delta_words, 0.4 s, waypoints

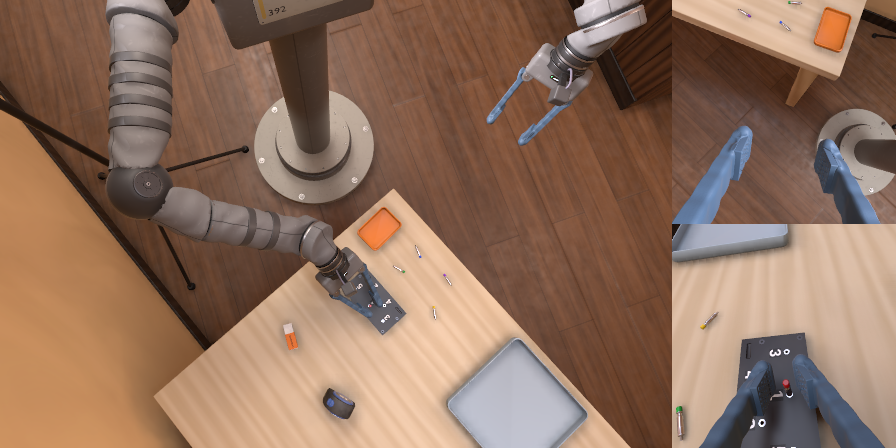R 84 1009 -41, 55 61 -57, -72 -1 -70, 18. L 354 807 326, -25 91 -34, -80 0 59, 60. Camera 1053, 0 99 15, 100 0 0

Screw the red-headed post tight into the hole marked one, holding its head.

R left 2 ccw 40 L right 0 tipaway 0
